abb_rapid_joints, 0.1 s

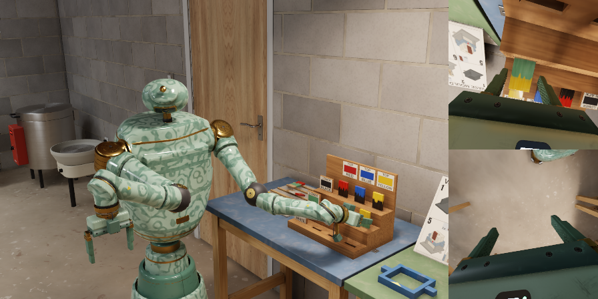R joints 79 -23 61 117 30 158 25, 407 -399 995, 0 0 -100, 0 100 0, 110. L joints 58 -5 30 51 -65 -86 103, 613 504 900, 2 92 -38, -100 3 0, 63. Torso joints 290. Base. Camera 1594 -861 1663, -77 57 -29, 60 80 -3
T_ROB_R: MoveAbsJ [78.9,-23.4,60.9,116.5,30.3,157.6,25.3], vmax, fine, tool0;
T_ROB_R: g_MoveTo 110.0;
T_ROB_L: MoveAbsJ [58.4,-5.3,30.1,51.2,-65.4,-86.2,102.5], vmax, fine, tool0;
T_ROB_L: g_MoveTo 63.0;
Set_torso [290.3];
Set_base [0.0,0.0,0.0];

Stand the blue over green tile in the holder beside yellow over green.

T_ROB_R: MoveAbsJ [78.9,-23.4,60.9,116.6,30.3,157.6,25.3], vmax, fine, tool0;
T_ROB_L: MoveAbsJ [57.5,-11.4,33.1,66.7,-60.6,-89.9,90.7], vmax, fine, tool0;
